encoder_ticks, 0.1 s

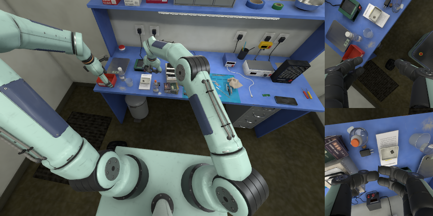R joints -32 74 -5 50 -37 56 -53, 773 168 141, 33 11 -94, 17 97 18, 0, tips 0 -11 158, 15 8 160, -15 8 160. L joints 8 14 -10 111 -28 43 21, 559 410 251, 25 -3 -97, -74 -65 -18, 85, tips 0 55 177, 15 -53 178, -15 -53 178. Torso joints 517. Camera 38 8 829, 52 6 -85, 11 -99 0
1689,2890,1990,2613,1633,2682,1448,0,0,-11,158,15,8,160,-15,8,160,2136,2207,1931,3308,1728,2533,2289,85,0,55,177,15,-53,178,-15,-53,178,517

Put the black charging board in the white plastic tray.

1680,2945,2000,2562,1607,2666,1375,0,0,-9,157,15,5,158,-15,5,158,2137,2207,1932,3308,1729,2534,2288,85,0,54,177,15,-52,178,-15,-52,178,517
